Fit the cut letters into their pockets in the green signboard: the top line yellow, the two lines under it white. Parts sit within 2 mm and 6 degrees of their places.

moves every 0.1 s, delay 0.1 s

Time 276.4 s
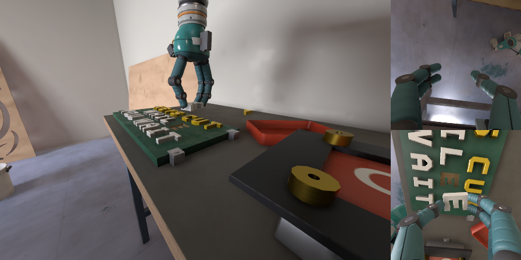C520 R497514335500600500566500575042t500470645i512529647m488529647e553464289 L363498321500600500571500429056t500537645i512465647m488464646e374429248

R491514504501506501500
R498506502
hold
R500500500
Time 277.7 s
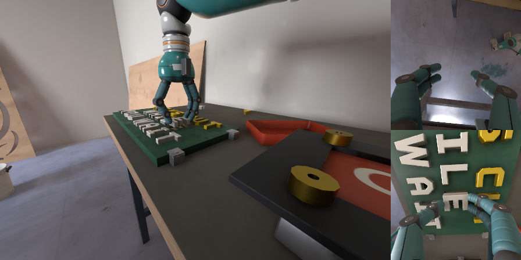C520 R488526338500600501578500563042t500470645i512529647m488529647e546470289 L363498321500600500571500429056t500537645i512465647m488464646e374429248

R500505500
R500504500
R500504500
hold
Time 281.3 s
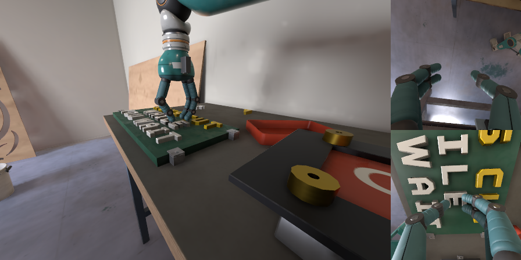C520 R488524338500600501578500563022t500480645i512519646m488519646e546468289 L363498321500600500571500429056t500537645i512465647m488464646e374429248

R500514500
R500516500
R500516500
R500510500t500501500
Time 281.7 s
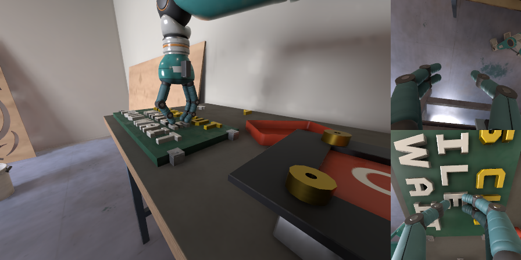C520 R488526339499600501578500563022t500480645i512519646m488519646e545469290 L363498321500600500571500429056t500537645i512465647m488464646e374429248

R500503500t500505499i500497500m500497500
R500502500t500509498i500494499m500494499
Rt500509497i500493498m500493498
Rt500495501i500502501m500502501
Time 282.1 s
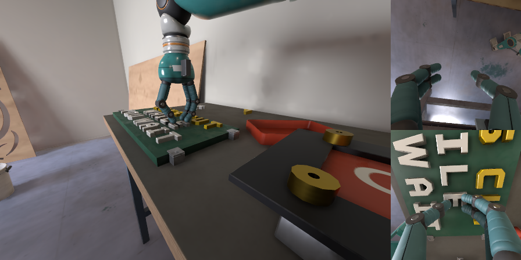C520 R488526339500600501578500563019t500482644i512518646m488518645e545469289 L363498321500600500571500429056t500537645i512465647m488464646e374429248

Ri500505502m500505502
Rt500492503i500507503
Rt500495502i500507503m500505502
R500500500t500496502i500507503m500505502
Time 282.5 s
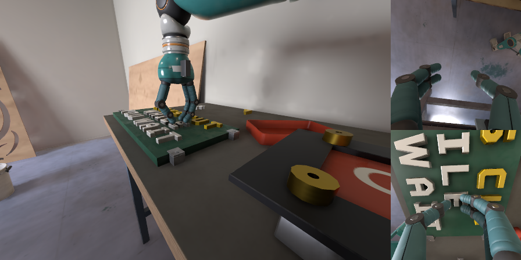C520 R487526338500600501577500563018t500482644i512516645m488516645e545469289 L363498321500600500571500429056t500537645i512465647m488464646e374429248

hold
Rt500499500i500506502m500505501
R501502501t500501500i500506501
hold
Rt500499500i500507501m500504501
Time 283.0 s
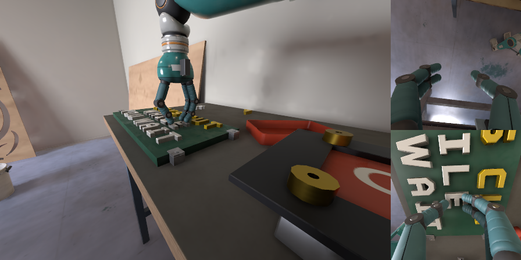C520 R487525338500600501577500563025t500479646i512520647m488520647e545469289 L363498321500600500571500429056t500537645i512465647m488464646e374429248

R501498501t500490499i500516500m500513500
R501492500t500482499i500526499m500524499
R504484498t500479500i500525499m500524499
R509478494500499500500i500512499m500513499
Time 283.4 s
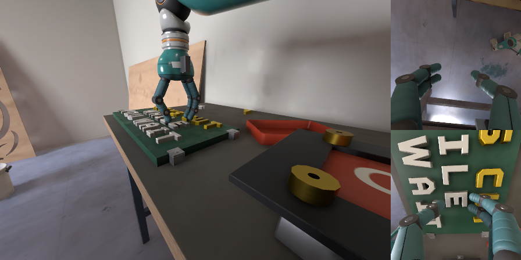C520 R488523338500600501577500563053t500467645i512538647m488536647e545468289 L363498321500600500571500429056t500537645i512465647m488464646e374429248

R517471487500497500500i500502500m500504500
R525464480500496500500
R531460476500496500500
R534460474499496499500e540479494
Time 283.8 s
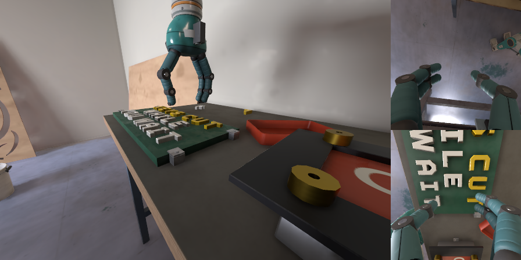C520 R496510332500600501575499566071t500456646i512544647m488544646e556463289 L363498321500600500571500429056t500537645i512465647m488464646e374429248

R532464475499496499500i500499500e536479492
R526469479499497500500e530475490
R518479485499498500500e520477491
R509489492
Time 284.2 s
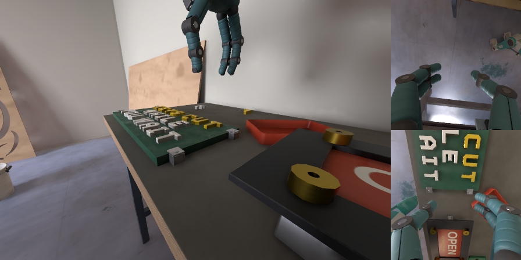C520 R507496323500600501572499570071t500456646i512544647m488544646e572453286 L363498321500600500571500429056t500537645i512465647m488464646e374429248

R503496497
R501500500
hold
hold
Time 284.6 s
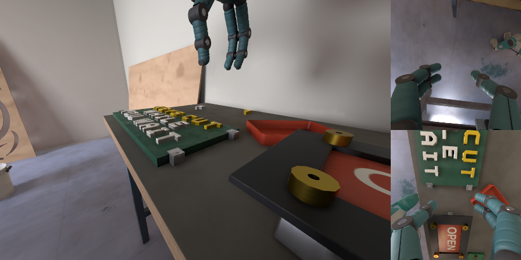C520 R510494320500600500571500570071t500456646i512544647m488544646e575450284 L363498321500600500571500429056t500537645i512465647m488464646e374429248

hold
hold
hold
hold
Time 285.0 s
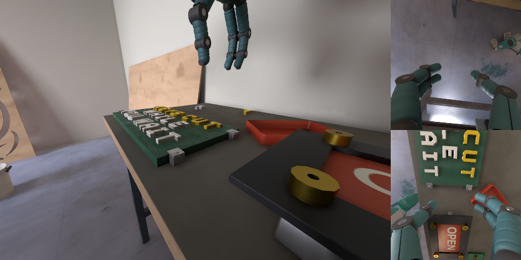C520 R510494321500600500571500570071t500456646i512544647m488544646e575450284 L363498321500600500571500429056t500537645i512465647m488464646e374429248

hold
hold
hold
hold
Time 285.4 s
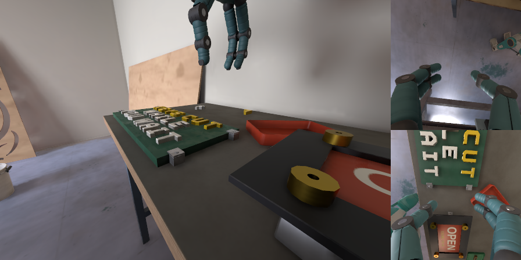C520 R510494321500600500571500570071t500456646i512544647m488544646e575450284 L363498321500600500571500429056t500537645i512465647m488464646e374429248

done
